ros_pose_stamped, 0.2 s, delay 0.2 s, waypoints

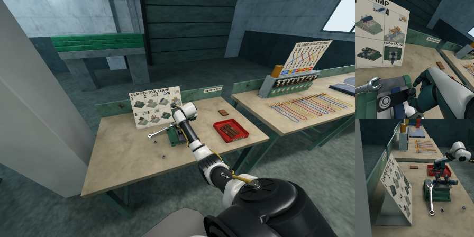R 571 -448 993, 13 8 -99, 55 -84 1, 15, tips 14 26 124, 15 69 125, 7 44 69, -10 39 64, -22 40 57. Base. Camera 63 -50 1568, 65 -41 -65, -53 -85 0
pose: {position: {x: 0.5708, y: -0.4482, z: 0.9926}, orientation: {x: -0.955, y: -0.286, z: -0.074, w: 0.019}}
gripper: {position: 0.0149}
thumb: {thumb_x: 0.0145, thumb_y: 0.0263, thumb_z: 0.1239}
index: {index_x: 0.0153, index_y: 0.0685, index_z: 0.1254}
middle: {middle_x: 0.0066, middle_y: 0.0438, middle_z: 0.0695}
ring: {ring_x: -0.0099, ring_y: 0.0392, ring_z: 0.0635}
little: {little_x: -0.0218, little_y: 0.0398, little_z: 0.0566}
base: {forward: 0.0000, left: 0.0000, turn_left: 0.000}

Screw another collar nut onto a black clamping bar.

pose: {position: {x: 0.5724, y: -0.4492, z: 0.9926}, orientation: {x: -0.750, y: -0.661, z: 0.014, w: -0.012}}
gripper: {position: 0.0148}
thumb: {thumb_x: 0.0147, thumb_y: 0.0269, thumb_z: 0.1239}
index: {index_x: 0.0152, index_y: 0.0689, index_z: 0.1247}
middle: {middle_x: 0.0066, middle_y: 0.0437, middle_z: 0.0726}
ring: {ring_x: -0.0099, ring_y: 0.0403, ring_z: 0.0654}
little: {little_x: -0.0218, little_y: 0.0398, little_z: 0.0586}
base: {forward: 0.0000, left: 0.0007, turn_left: 0.000}
